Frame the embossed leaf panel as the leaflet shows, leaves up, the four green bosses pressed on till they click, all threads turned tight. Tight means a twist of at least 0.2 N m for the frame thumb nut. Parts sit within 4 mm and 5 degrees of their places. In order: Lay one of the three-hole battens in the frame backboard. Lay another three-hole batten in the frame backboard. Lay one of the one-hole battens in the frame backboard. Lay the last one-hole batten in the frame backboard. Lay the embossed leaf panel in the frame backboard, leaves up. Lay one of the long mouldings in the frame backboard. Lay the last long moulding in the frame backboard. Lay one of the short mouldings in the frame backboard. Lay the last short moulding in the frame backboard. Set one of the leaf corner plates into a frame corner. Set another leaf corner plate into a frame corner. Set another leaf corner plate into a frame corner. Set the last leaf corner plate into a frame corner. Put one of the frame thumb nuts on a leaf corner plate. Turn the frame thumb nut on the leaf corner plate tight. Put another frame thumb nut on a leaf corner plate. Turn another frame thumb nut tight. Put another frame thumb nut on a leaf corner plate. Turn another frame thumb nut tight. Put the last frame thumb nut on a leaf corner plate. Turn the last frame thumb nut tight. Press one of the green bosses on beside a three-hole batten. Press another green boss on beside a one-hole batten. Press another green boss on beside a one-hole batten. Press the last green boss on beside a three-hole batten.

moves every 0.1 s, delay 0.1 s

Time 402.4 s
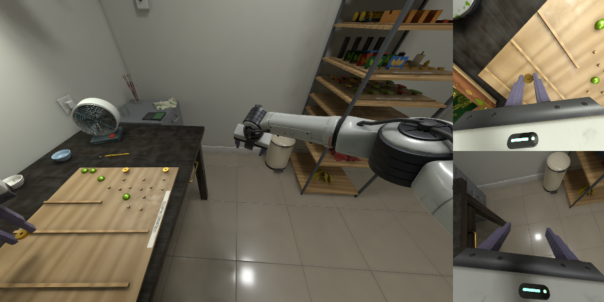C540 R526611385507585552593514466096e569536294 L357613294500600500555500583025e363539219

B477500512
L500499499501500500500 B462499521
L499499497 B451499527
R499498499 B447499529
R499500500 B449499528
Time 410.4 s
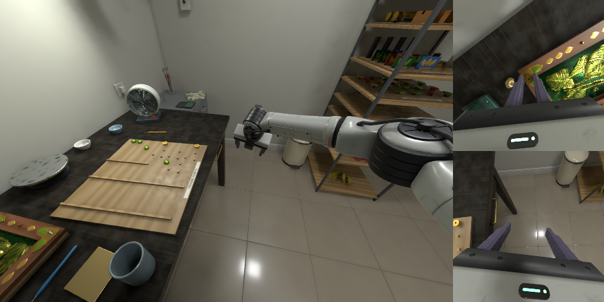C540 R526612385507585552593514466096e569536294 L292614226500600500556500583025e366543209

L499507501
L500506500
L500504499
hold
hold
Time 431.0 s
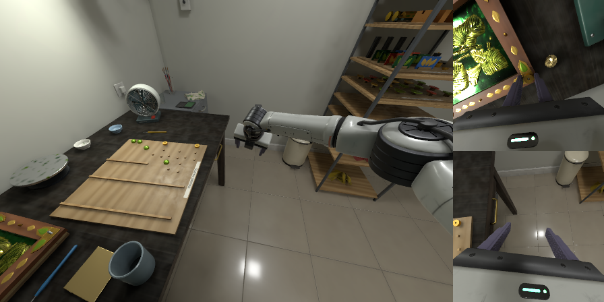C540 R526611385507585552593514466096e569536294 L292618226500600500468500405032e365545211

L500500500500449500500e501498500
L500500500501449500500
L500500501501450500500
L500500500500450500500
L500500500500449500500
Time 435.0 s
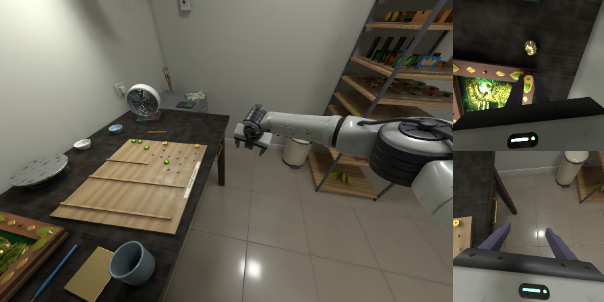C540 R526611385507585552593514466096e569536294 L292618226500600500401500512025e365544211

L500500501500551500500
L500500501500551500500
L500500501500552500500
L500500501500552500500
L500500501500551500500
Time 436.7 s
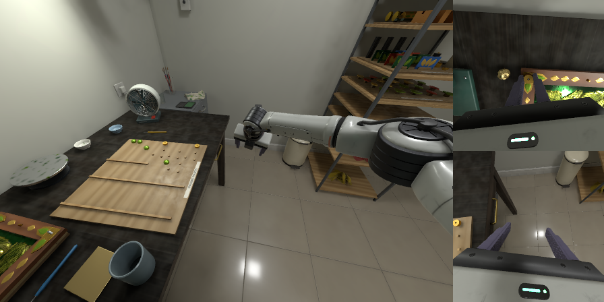C540 R526611385507585552593514466096e569536294 L292619226500600500500500600032e365545211

hold
L500500499500496500500
L500500500500478500500
L500500500500459500500e501497499
L500500500500450500500
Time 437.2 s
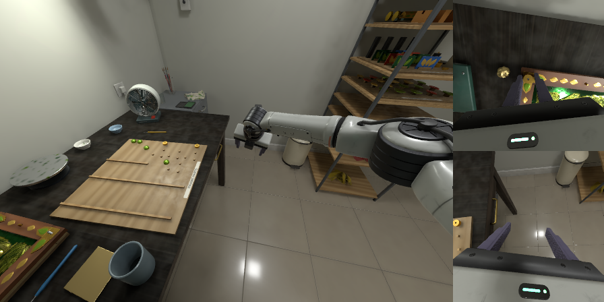C540 R526611385507585552593514466096e569536294 L292619226500600500476500597032e365544211

L500500499500449500500
L500500500500449500500
L500500500500449500500
L500500500500449500500
L500500499500449500500
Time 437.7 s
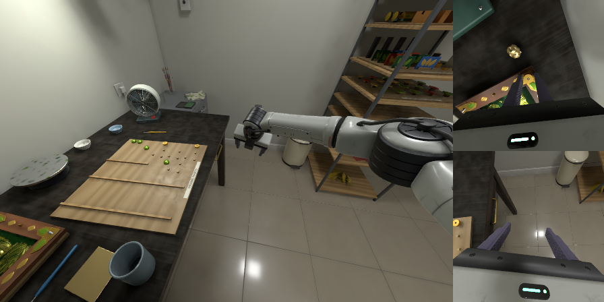C540 R526612385507585552593514466096e569536294 L292619226500600500406500534032e365545210

L500500500500449500500
L500500500500449500500
L500500500500450499500
L500500500500450499500e500497503
L500500500500449500500
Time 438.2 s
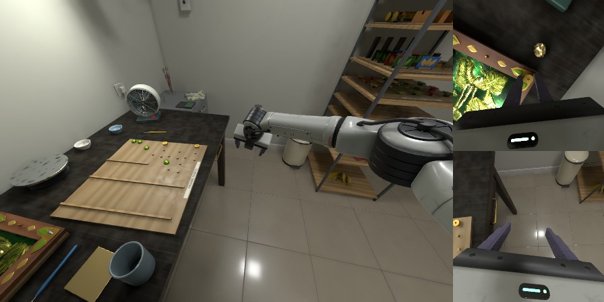C540 R526611385507585552593514466096e569536294 L292619226500600500414500449032e365545211

L500500500500449500500
L500500500500449500500
L500500501500449500500
L500500500500449500500
L500500500500449500500
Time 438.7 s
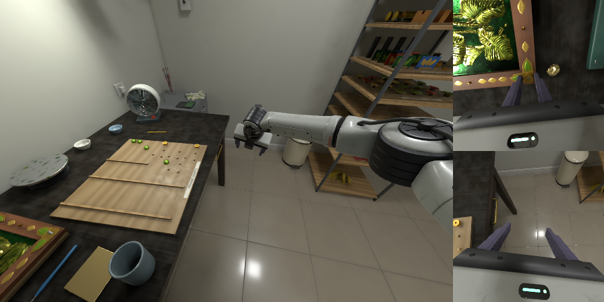C540 R526611385507585552593514466096e569536294 L292619226500600500504500400032e365545211

L500500500500450500500
L501500500500450500500
L501500500500449500500
L500500500500449500500e501497500
L500500500500449500500
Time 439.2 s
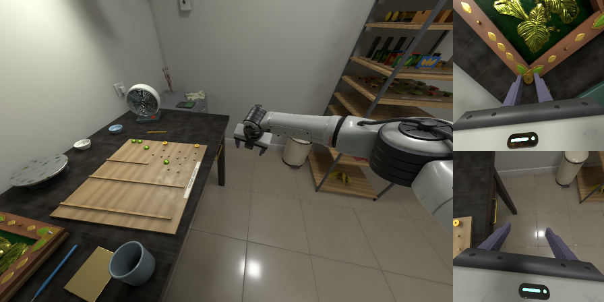C540 R526611385507585552593514466096e569536294 L292619226500600500580500440032e365545211

L500500500500449500500
L500500500500449500500
L500500500500449501500
L500500500500449501500
L500500500501453500468
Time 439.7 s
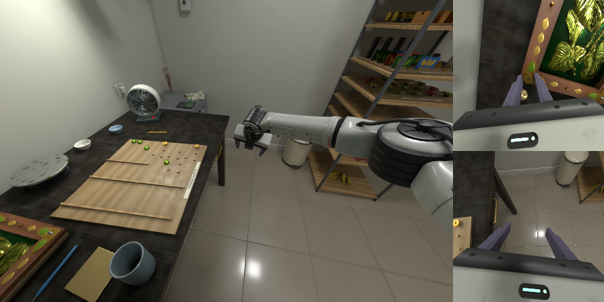C540 R526612385507585552593514466096e569536294 L292619226500600500591500542032e365546211

L500500500501471500500
hold
hold
hold
hold
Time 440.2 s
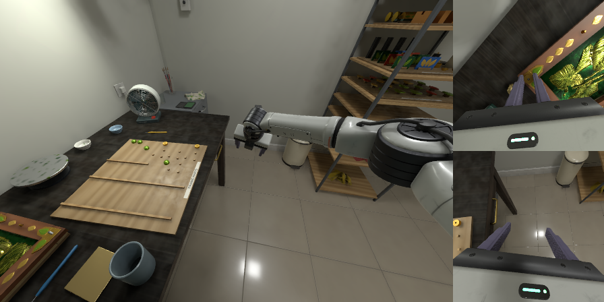C540 R526612385507585552593514466096e569536294 L292619226500600500570500571025e366546210

L500500500500504500500
L500500500500522500500
L500500500500542500500
L500500500499550500500
L500500500499551500500
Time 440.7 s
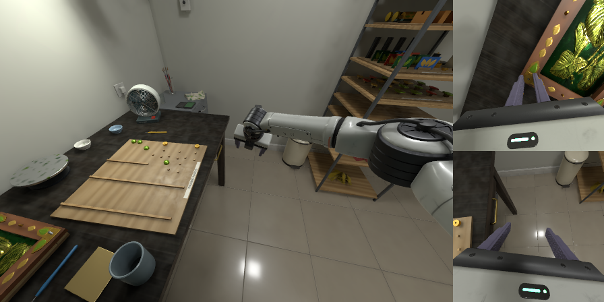C540 R526612385507585552593514466096e569536294 L292619226500600500597500525025e365546211

L500500500500552500500
L500500500500552500500
L500500500500552500500
L500500500500552500500
L500500500500552500500
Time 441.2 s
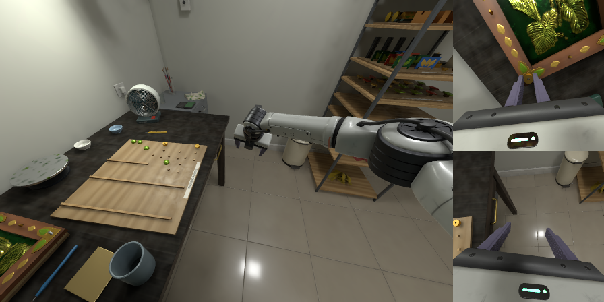C540 R526612385507585552593514466096e569536294 L292619226500600500574500432025e365546211

L500500500500552500500e498496501
L500500500500552500500
L500500500500552500500
L500500501500552500500
L500500501500552500500
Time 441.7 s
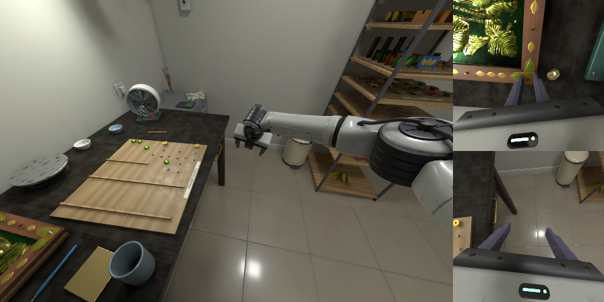C540 R526611385507585552593514466096e569536294 L292619226500600500483500402025e365544211

L500500501500552500500
L500500501500552500500
L500500501500552500500
L500500501500552500500
L500500501500553500500
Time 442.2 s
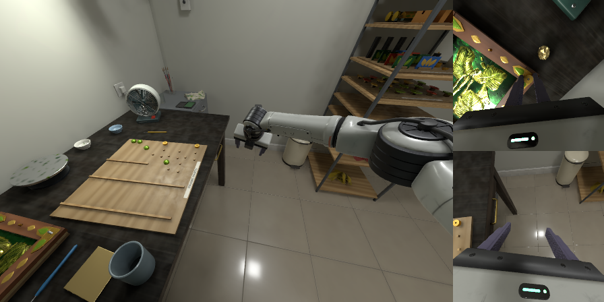C540 R526611385507585552593514466096e569536294 L292619226500600500408500461025e365545211

L500500500500549500500
L500500500500530500500
hold
hold
hold
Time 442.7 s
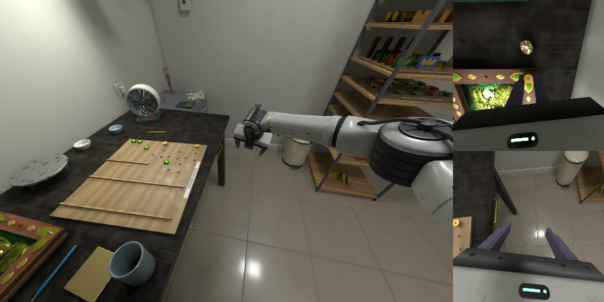C540 R526611385507585552593514466096e569536294 L292619226500600500400500506024e365545211

L500500499500518500500
L500500499500532500500
L500500500500523500500
L500500501500509500500
hold
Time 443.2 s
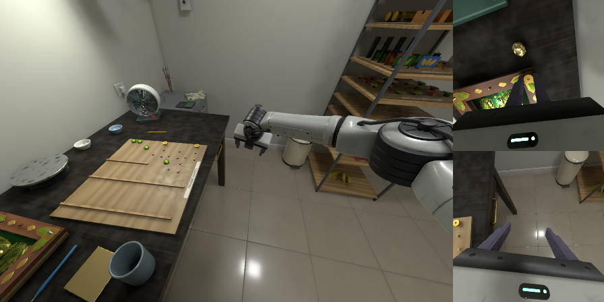C540 R526611385507585552593514466096e569536294 L292619226500600500406500535025e365545211

L500500500
L500500500500501500510
hold
hold
hold
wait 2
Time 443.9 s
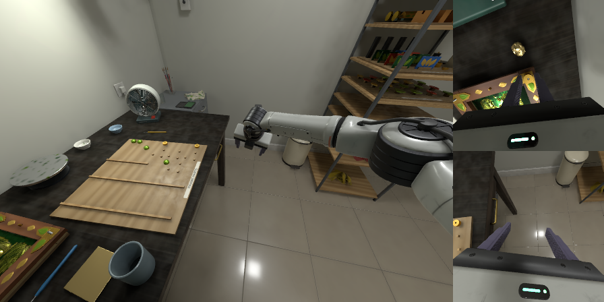C540 R526611385507585552593514466096e569536294 L292619226500600500407500536035e365545211

L505488504500500500504
L512478509500499500500e507487480
L524483517500495500500e510489473
L535492526501491500500
L542497533501489500500
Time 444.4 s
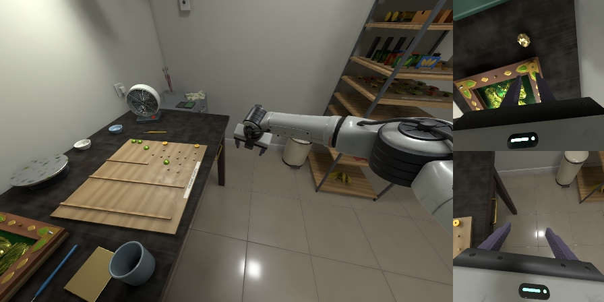C540 R526611385507585552593514466096e569536294 L300612232499600500405500531039e368541203

L547499536500487499500
L550501538500485499500
L551501538501483499500
L551501539501482498500
L550501539501482498500
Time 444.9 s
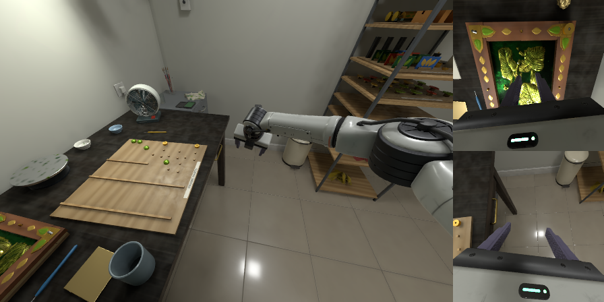C540 R526611385507585552593514466096e569536295 L329612255499600500400499500039e373540193

L550501539500482499500e495505509
L551501539500481499500
L550501540501480499500
L550501540501479499500
L550500539501479498500e487502530
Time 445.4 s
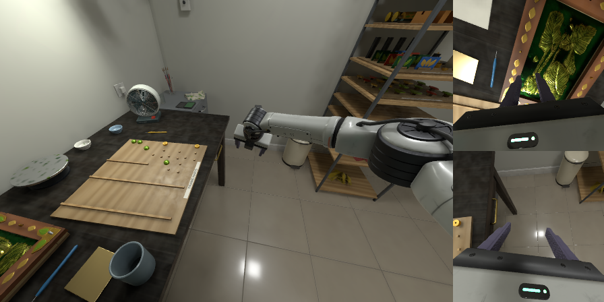C540 R526612385507585552593514466096e569536294 L354612274499600500405499468039e370542199

L550500538500479498500e487504534
L550500539500479499500
L550501539501479500500
L550501538501479499500
L550500539501479499500e495497556
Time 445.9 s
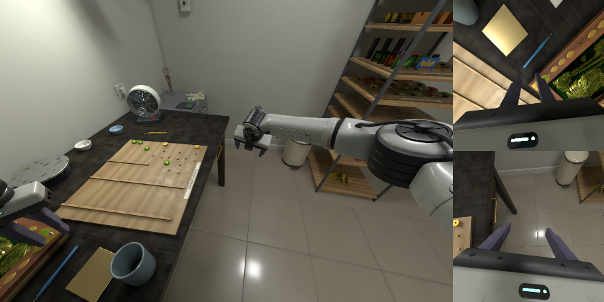C540 R526613385507585552593514466096e569537294 L385613297499600500428499430039e362541226

L550500539500479499500
L550500538500480499500
L550500538501480499500
L550500538501480499500
L550500539501482499500
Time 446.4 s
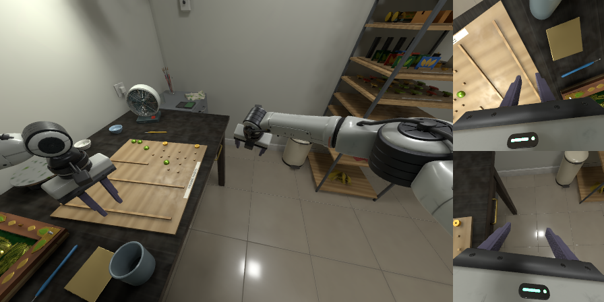C540 R526612385507585552593514466096e569536294 L413613319500600499460499408039e366537261

L550501539501483500500
L550500539501483500500
L549500538501484499500e537496549
L548500538501486499500e539495543
L547500537501487500500
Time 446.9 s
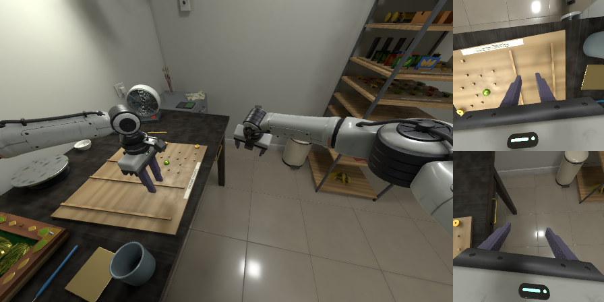C540 R526612385507585552593514466096e569537294 L441614340500600499490499401039e386535291

L541500532501490500500
L532500525501494499500
L518500516501497499500
L506500507
hold
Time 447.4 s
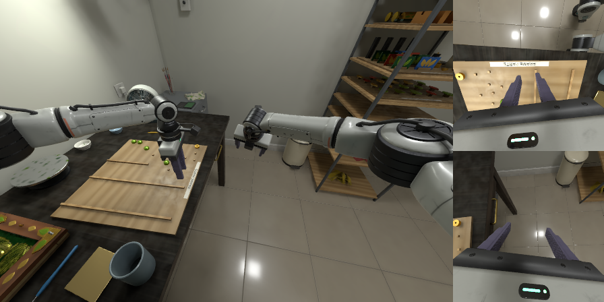C540 R526612385507585552593514466096e569537294 L456613351500600499501499400039e400536301

L499500500501500500500
hold
hold
B504500499
B510500497
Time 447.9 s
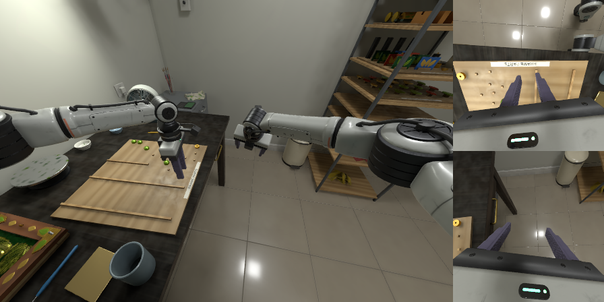C540 R526612385507585552593514466096e569537295 L456613351500600500501500400039e400536302

B519500495
B528500492
B537500490
B544499488
B550499486
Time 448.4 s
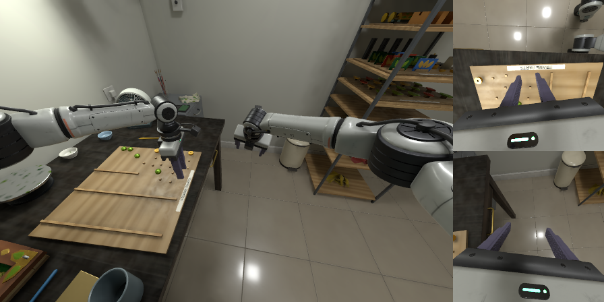C540 R526612385507585552593514466096e568537292 L456613351500600500501500400039e400536299

B555499484
B560499483
B564499482
B566499481
L500500500 B567499481
